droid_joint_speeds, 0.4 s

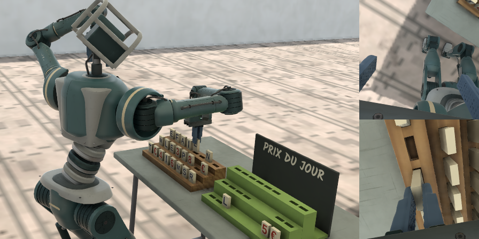R joints 97 32 -103 97 -85 80 -9, 471 -119 134, 0 1 -100, -95 31 0, 11. L joints 156 63 -107 116 136 -115 59, 269 277 434, 1 0 -100, 0 -100 0, 110. Torso joints 384. Base. Camera -1053 -1325 846, 72 62 -31, 66 -75 4

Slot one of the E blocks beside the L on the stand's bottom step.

[0.22, 0.49, 0.00, 0.49, 0.10, 0.13, -0.02, 1.00, 0.00, 0.00, 0.00, 0.01, 0.00, 0.01, 0.00, 0.00, 0.003, 0.000, 0.000, 0.000]
